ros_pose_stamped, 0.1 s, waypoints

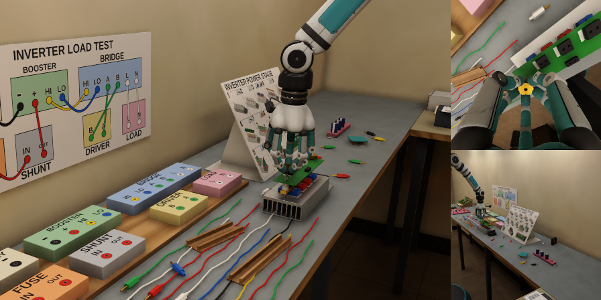R 547 165 131, -1 0 -100, -100 0 1, 22, tips 0 -19 146, 18 -6 146, 11 15 146, -11 15 146, -19 -6 146. Base. Camera 168 1255 523, 43 -85 -30, -89 -46 5
pose: {position: {x: 0.5469, y: 0.1648, z: 0.1308}, orientation: {x: 0.709, y: -0.706, z: -0.002, w: 0.002}}
gripper: {position: 0.0216}
thumb: {thumb_x: 0.0000, thumb_y: -0.0191, thumb_z: 0.1458}
index: {index_x: 0.0183, index_y: -0.0064, index_z: 0.1461}
middle: {middle_x: 0.0115, middle_y: 0.0153, middle_z: 0.1457}
ring: {ring_x: -0.0109, ring_y: 0.0145, ring_z: 0.1456}
little: {little_x: -0.0185, little_y: -0.0059, little_z: 0.1459}
base: {forward: 0.0000, left: 0.0000, turn_left: 0.000}

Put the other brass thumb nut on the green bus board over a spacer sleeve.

pose: {position: {x: 0.5482, y: 0.1647, z: 0.1245}, orientation: {x: 0.712, y: -0.703, z: 0.004, w: -0.004}}
gripper: {position: 0.0078}
thumb: {thumb_x: 0.0000, thumb_y: -0.0115, thumb_z: 0.1420}
index: {index_x: 0.0073, index_y: -0.0049, index_z: 0.1410}
middle: {middle_x: 0.0046, middle_y: 0.0066, middle_z: 0.1400}
ring: {ring_x: -0.0049, ring_y: 0.0066, ring_z: 0.1406}
little: {little_x: -0.0077, little_y: -0.0021, little_z: 0.1401}
base: {forward: -0.0002, left: 0.0008, turn_left: 0.000}
